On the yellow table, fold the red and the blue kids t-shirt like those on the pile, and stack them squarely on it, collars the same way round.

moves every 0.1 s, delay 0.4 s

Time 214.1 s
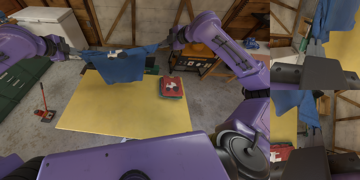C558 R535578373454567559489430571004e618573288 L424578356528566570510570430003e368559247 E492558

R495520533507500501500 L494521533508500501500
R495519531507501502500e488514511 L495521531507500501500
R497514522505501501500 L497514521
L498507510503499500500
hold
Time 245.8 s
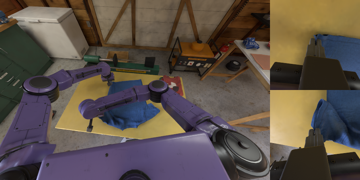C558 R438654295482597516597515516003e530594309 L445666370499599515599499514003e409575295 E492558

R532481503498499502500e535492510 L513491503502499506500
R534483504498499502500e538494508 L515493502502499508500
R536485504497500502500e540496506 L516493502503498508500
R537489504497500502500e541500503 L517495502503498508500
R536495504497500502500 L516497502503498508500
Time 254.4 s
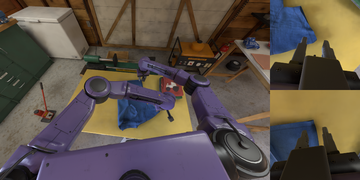C558 R514663378499599513599499514036e574594313 L545662307508599515599490513039e462578296 E492558

L499501500
hold
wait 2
R500510500 L501509500e499512499
R500519499 L502517500e500523497
R499523499 L501520500e499525497
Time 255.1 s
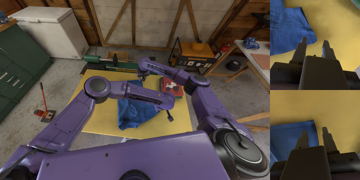C558 R514663378499599513599499514036e574594313 L544663308508598515599490513039e462578296 E492558

R499517500 L501516501e498519497
R500512500 L500511500e497515498
R500506500 L500506500e497513498
R500503500 L500503500
hold
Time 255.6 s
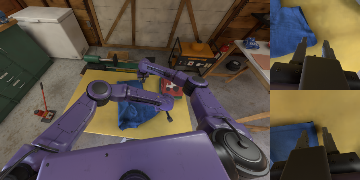C558 R514668378499599513599499514036e573596313 L545668308508599515599490513039e461585296 E492558

hold
hold
R499502500500500500495 L499501500500500499495
R498502500500500499490 L498501500500500499490
R497502499 L497501500
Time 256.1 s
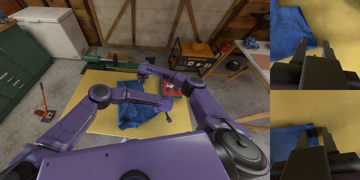C558 R514671378499599513599500514036e572598313 L545671308508598515599490513039e461589295 E492558

R497502499500500499495 L496501500500500500493
R496502499 L496501500
R497502500500500500494 L497501500500500500495
R497502500 L497501500
R497502500500500500495 L497501500500500500494
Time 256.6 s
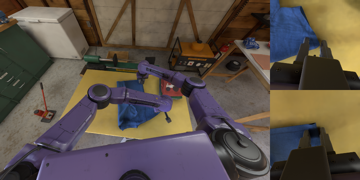C558 R513671378499599513599499514021e572597313 L544671308509598515599489513022e460589296 E492558

R496502500 L496501500
R496502500500500500495 L497501500500500500495
R497502499500500500495 L497501500500500500495
R497502499 L497500500
R497502499 L496500500
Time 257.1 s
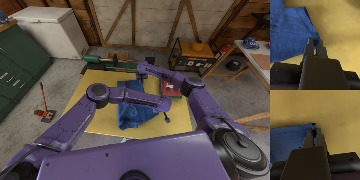C558 R512671378499599513599499514010e571597313 L543671308509598515599489513011e459589296 E492558

R496502500 L496501500
hold
hold
hold
hold
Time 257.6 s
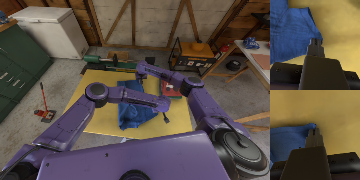C558 R511671378499599514599499514003e569597313 L541671307509598515599489513001e457588297 E492558

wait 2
R498498499 L496487500501500499500
R497494499 L492474499502501498500e485484507
R495490499 L487466499503501497500e477479509
R494488499 L484466497503501497495e475479508
R493487499501500500500 L481468497503500497500e472479507
R493487499502500500500 L478469497503500497500e471481505
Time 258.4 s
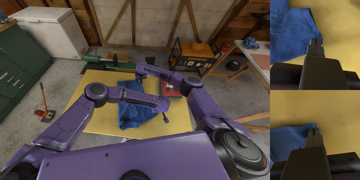C558 R510671378499599513599499514003e569597313 L540670307509598516599489513001e456588297 E492558

R491488499e499496500 L475472497503501497500
R490488499502500500500 L473474496502501496500
R488491498503501498500 L470479495501501496500
R488490499505501496500 L469479496500500497500
R486493498505501494500 L467483495499501497500
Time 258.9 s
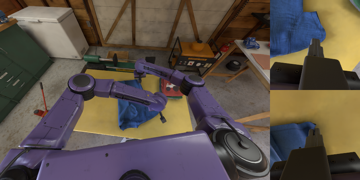C558 R508666377499599515599499514003e569595314 L533655306514597520598483511000e445578300 E492558

R486493498505502492500 L465485495498501497500e457493493
R485495498505502492500 L465490495498501497500e455497491
R484497498506502492500e479499501 L465495496497500496500e456502488
R485500498506502493500 L466504495497500496500e458507486
R486503498505502494500 L467511495497500496500
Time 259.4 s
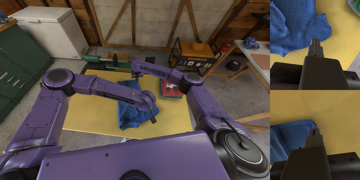C558 R503662377503598520599494513003e566593315 L520645304520595522597477509000e427571300 E492558

R487505498505502494500 L468518495497501496500
R487507498505501494500 L469522496497501495500e460520478
R487508498504501494500 L470524496497501494500e462522475
R488508498504502495500 L472525496498500494500e463522473
R489509498504502495500 L475526496499501493500
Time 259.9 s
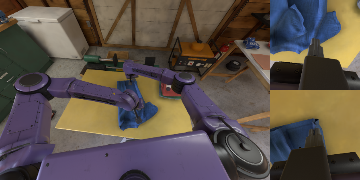C558 R496661376515595528598482508003e557592315 L504643302527595518595471509000e407573294 E492558

R490510498503502495500 L478528497500501492500
R490511499503502495500 L480530497500501491500
R491511499503501495500 L482530497500500491500
L487521498
R498503499
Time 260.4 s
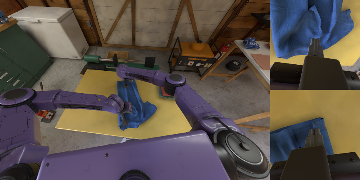C558 R490664375524591533596473504003e547593314 L491654300536592514592463509000e391582283 E492558

hold
hold
hold
hold
hold
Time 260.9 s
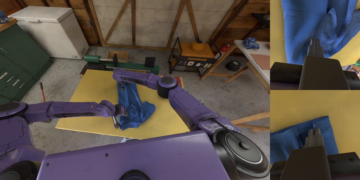C558 R487668375530588536594467502003e539595311 L484665299546588514588453509000e382588273 E492558

hold
R500500500
hold
hold
hold
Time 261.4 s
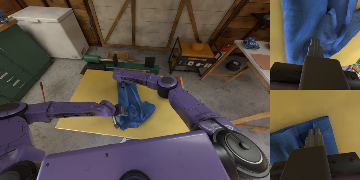C558 R487668374530588536594467502003e538595311 L484665299545588514588453509000e382588273 E492558

Re497492502
R500500499e495482504
Re491475505
Re489474503
Re487474501
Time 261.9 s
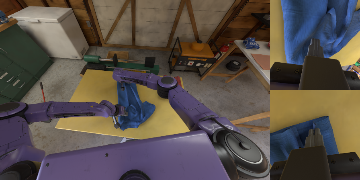C558 R487668374530588536594467502003e538595311 L484665299545588514588453509000e382588273 E492558

Re484475499
Re484477497
Re481478495
Re480480493
Re481483492
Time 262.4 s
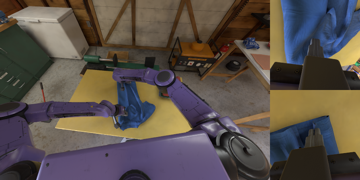C558 R487668374530588536594467502003e534585313 L484665299545588514588453509000e382588273 E492558

Re479486489
R501500500e479488488 Le500500500
R501500500e478489488
Re484492491
R500499500500501500500
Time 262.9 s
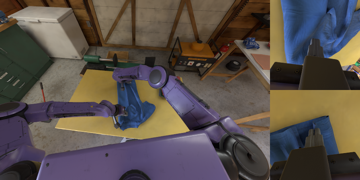C558 R487668374530588536594467502003e526575310 L484665299545588514588453509000e382588273 E492558

hold
R501500500
hold
L500500500500500500526
L504489501499500504500
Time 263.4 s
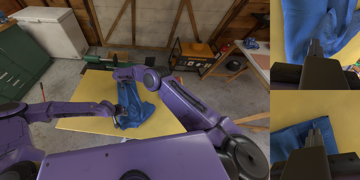C558 R487668374530588536594467501003e520572307 L484665299545588514588453509000e382588273 E492558

L510472503498500510533e518482524
L519468506498499514500e533477537
L527479508499499515504e544481542
L535492510500499513500e554487542
L542498510500499512503e560492539
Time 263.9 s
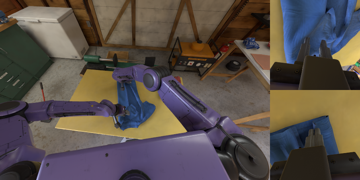C558 R487668374530588536594467501003e520572307 L485663299543589514589455509033e383587274 E492558

L548499512500499511500e566494534
R500500500 L552499512500499511504e571495528
L554499512500499510500e573493521
L553499512500499510500e572495513
L550502512500499509500e567500506
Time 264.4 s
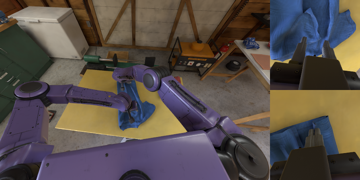C558 R487668374530588536594467501003e520572306 L501656304521597513597477511040e409579295 E492558

L547507512501499508500e564504500
L545517511501499507500e561512494
L543523512501499507500e560517489
L533521509e545516489
L518513505501500502500e524510493
